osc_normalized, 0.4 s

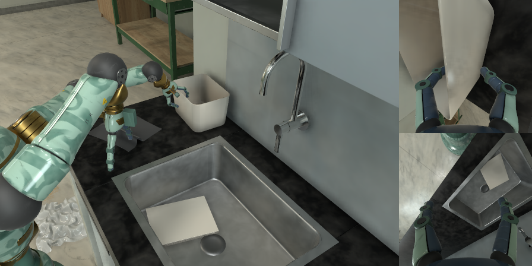R 354 59 467, 0 0 -100, 0 100 0, 83, tips 0 -50 96, 0 49 97. L 329 587 265, 43 40 -81, -60 -54 -59, 39, tips 0 25 96, 0 -25 97. Camera 628 -431 912, -18 78 -60, 97 22 0

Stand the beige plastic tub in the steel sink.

[0.000, 0.000, 0.000, 0.000, 0.000, 0.000, -1.00, 0.000, 0.000, 0.000, 0.000, 0.000, 0.000, 0.000, 0.000, 0.000, 0.000, 0.000, 0.000, 0.31, 0.000, -0.033, 0.002, 0.000, 0.033, 0.000]
